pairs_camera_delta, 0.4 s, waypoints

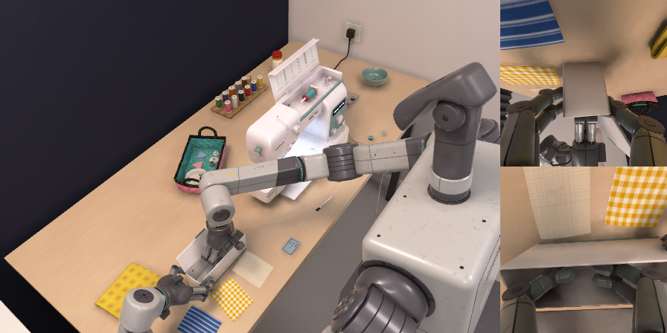R -81 256 1226, 0 68 74, -61 58 -54, 22, tips 0 -20 130, 12 19 131, -12 19 130. L -140 305 1153, 47 -8 88, -79 -47 38, 49, tips 0 35 145, 12 -32 146, -12 -30 146. Camera 1072, -6 -71 -70

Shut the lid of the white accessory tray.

R: position x=-5 y=-61 z=-60 rotation rx=+0.1 ry=+0.1 rz=-0.1 grip=+1 thumb thumb_x=+0 thumb_y=+0 thumb_z=+0 index index_x=+0 index_y=+0 index_z=+0 middle middle_x=+0 middle_y=+0 middle_z=+0 | L: position x=+0 y=+0 z=+0 rotation rx=+0.1 ry=+0.1 rz=-0.1 grip=-15 thumb thumb_x=+0 thumb_y=-32 thumb_z=-11 index index_x=+0 index_y=+27 index_z=-8 middle middle_x=+0 middle_y=+27 middle_z=-10
